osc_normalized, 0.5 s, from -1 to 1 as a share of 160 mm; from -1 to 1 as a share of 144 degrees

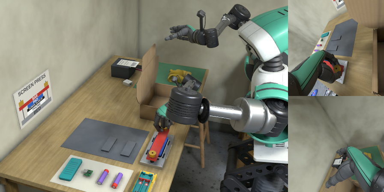R 504 -209 360, 95 3 -30, 4 -100 4, 96, tips 15 -12 123, 21 106 124, 4 106 125, -13 107 122, -28 104 102. L 437 83 56, -1 0 -100, -74 -67 1, 19, tips 16 -30 124, 23 -63 124, 6 -64 124, -10 -40 64, -21 -39 58. Base. Camera 210 1114 826, 26 -82 -51, -95 -31 2

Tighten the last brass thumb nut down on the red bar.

[0.000, 0.000, 0.000, 0.000, 0.000, 0.000, -1.00, 0.000, 0.000, 0.000, 0.000, 0.000, 0.000, 0.000, 0.000, 0.000, 0.000, 0.000, 0.000, 0.000, 0.000, 0.000, -0.002, 0.000, -0.004, 0.001, -0.003, -0.056, 0.92, -0.009, 0.042, 0.028, 0.000, -0.019, 0.012, 0.004, -0.017, 0.015, 0.001, 0.001, -0.029, 0.001, -0.001, -0.022, 0.000, 0.000, 0.000]
